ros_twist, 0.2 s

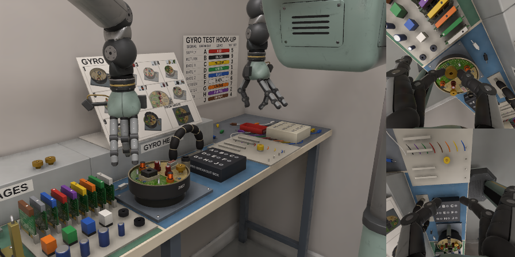R 380 -322 202, 0 0 -100, -100 3 0, 36, tips 0 -28 144, 23 101 130, 0 26 147, -23 101 131. L 465 169 159, -1 -2 -100, 71 -70 0, 20, tips 0 21 144, 23 -81 144, 0 -16 146, -23 -86 142. Base. Camera -135 651 427, 60 -75 -28, -78 -63 0

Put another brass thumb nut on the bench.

right_twist: {linear: {x: 0.000, y: 0.000, z: 0.000}, angular: {x: 0.00, y: 0.00, z: 0.00}}
right_gripper: {position: 0.036}
right_thumb: {thumb_x: 0.000, thumb_y: 0.000, thumb_z: 0.000}
right_index: {index_x: 0.000, index_y: 0.000, index_z: 0.000}
right_middle: {middle_x: 0.000, middle_y: 0.000, middle_z: 0.000}
right_ring: {ring_x: 0.000, ring_y: 0.000, ring_z: 0.000}
left_twist: {linear: {x: 0.220, y: 0.086, z: -0.001}, angular: {x: 0.01, y: 0.00, z: 0.89}}
left_gripper: {position: 0.005}
left_thumb: {thumb_x: 0.000, thumb_y: 0.000, thumb_z: 0.000}
left_index: {index_x: 0.000, index_y: 0.000, index_z: 0.000}
left_middle: {middle_x: 0.000, middle_y: 0.000, middle_z: 0.000}
left_ring: {ring_x: 0.000, ring_y: 0.005, ring_z: 0.004}
cmd_vel: {linear: {x: 0.000, y: 0.000}, angular: {z: 0.00}}
